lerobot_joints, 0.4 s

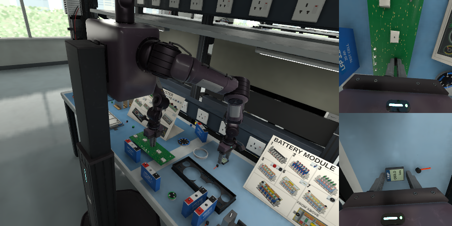R joints 70 34 -125 59 -42 6 35, 502 -322 16, 0 0 -100, -100 4 0, 60. L joints 64 5 -126 97 -55 -31 93, 229 3 37, 0 0 -100, 100 4 1, 7. Torso joints 855. Base. Camera -350 -718 764, 61 63 -48, 75 -65 9
{"right_j1.pos": 70.4, "right_j2.pos": 34.1, "right_j3.pos": -124.6, "right_j4.pos": 59.0, "right_j5.pos": -42.3, "right_j6.pos": 6.4, "right_j7.pos": 35.3, "right_grip.pos": 55, "left_j1.pos": 63.7, "left_j2.pos": 4.7, "left_j3.pos": -125.9, "left_j4.pos": 97.3, "left_j5.pos": -55.1, "left_j6.pos": -31.0, "left_j7.pos": 93.5, "left_grip.pos": 7, "t1.pos": 855.3, "forward.pos": 0.0, "left.pos": 0.0, "turn_left.pos": 0.0}

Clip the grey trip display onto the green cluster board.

{"right_j1.pos": 70.3, "right_j2.pos": 34.2, "right_j3.pos": -124.6, "right_j4.pos": 59.1, "right_j5.pos": -42.2, "right_j6.pos": 6.3, "right_j7.pos": 35.3, "right_grip.pos": 36, "left_j1.pos": 63.8, "left_j2.pos": 4.8, "left_j3.pos": -125.9, "left_j4.pos": 97.3, "left_j5.pos": -55.1, "left_j6.pos": -31.0, "left_j7.pos": 93.5, "left_grip.pos": 0, "t1.pos": 855.3, "forward.pos": 0.0, "left.pos": -0.1, "turn_left.pos": 0.0}
